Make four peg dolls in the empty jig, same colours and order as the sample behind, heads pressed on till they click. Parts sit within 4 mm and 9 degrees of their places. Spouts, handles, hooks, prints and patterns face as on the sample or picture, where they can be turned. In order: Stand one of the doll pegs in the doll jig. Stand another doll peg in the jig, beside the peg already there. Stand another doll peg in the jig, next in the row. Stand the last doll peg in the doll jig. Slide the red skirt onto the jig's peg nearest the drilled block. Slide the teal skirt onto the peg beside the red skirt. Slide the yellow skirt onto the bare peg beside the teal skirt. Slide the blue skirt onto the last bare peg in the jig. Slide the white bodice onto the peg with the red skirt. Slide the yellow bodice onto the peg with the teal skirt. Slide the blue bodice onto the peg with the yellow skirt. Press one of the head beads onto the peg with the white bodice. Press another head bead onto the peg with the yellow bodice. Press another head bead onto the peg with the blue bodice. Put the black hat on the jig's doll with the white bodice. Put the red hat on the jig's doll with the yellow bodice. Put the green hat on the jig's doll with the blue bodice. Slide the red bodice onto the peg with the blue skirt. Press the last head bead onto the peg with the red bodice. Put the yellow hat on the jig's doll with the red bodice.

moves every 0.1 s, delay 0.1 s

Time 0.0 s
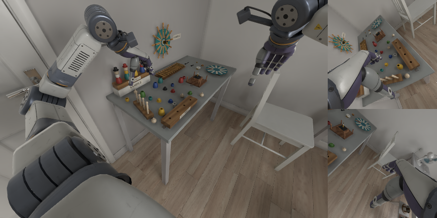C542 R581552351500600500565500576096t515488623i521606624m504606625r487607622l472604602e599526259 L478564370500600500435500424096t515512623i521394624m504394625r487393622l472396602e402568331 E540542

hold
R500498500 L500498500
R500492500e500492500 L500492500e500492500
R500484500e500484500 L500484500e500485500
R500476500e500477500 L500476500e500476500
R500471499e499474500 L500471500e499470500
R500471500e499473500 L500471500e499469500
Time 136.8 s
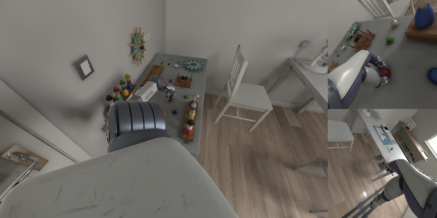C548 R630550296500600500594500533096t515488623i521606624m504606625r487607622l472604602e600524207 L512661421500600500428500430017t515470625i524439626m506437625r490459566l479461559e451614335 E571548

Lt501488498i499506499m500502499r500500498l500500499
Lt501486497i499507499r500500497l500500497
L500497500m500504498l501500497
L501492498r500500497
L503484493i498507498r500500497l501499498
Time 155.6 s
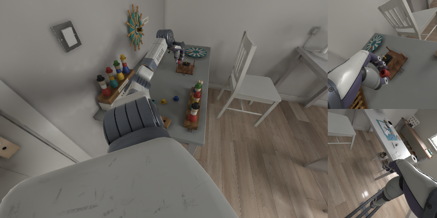C548 R630550296500600500594500533096t515488623i521606624m504606625r487607622l472604602e600524206 L529602449510599512432516428019t515472624i524439626m506437625r490458556l478459551e470591362 E571548

L524487448499518500500r500498499l500499499
L524488447499519500500
L524490447499519500500
L524491447499518500500
L525492447499518500500
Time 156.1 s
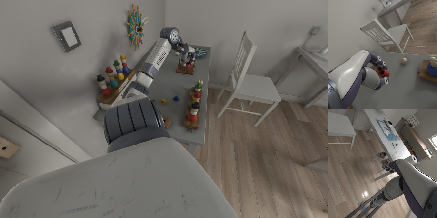C548 R630550296500600500594500533096t515488623i521606624m504606625r487607622l472604602e600524206 L540596424513599509414516451019t515472624i524439626m506437625r490457555l478458551e469597358 E571548

L524494448499518499500
L523497450499519499500
L520502457499519500500
L516505466499518500500
L511509478499514500500
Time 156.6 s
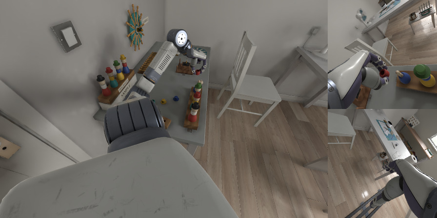C548 R630550296500600500594500533096t515488623i521606624m504606625r487607622l472604602e600524207 L549595404515599505404515476019t515472624i524439626m506437625r490457555l478458551e469600356 E571548

L506510489499510499500
L502507496
L500503499499502500500
hold
hold
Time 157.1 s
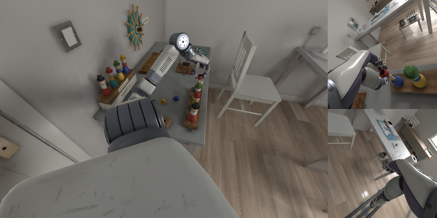C548 R630550296500600500594500533096t515488623i521606624m504606625r487607622l472604602e600524206 L551598399515599502402515488019t515472624i524439626m506437625r490457555l478458551e470602355 E571548

hold
L500504500
L500507500
L500511499
L500513499
L500517499
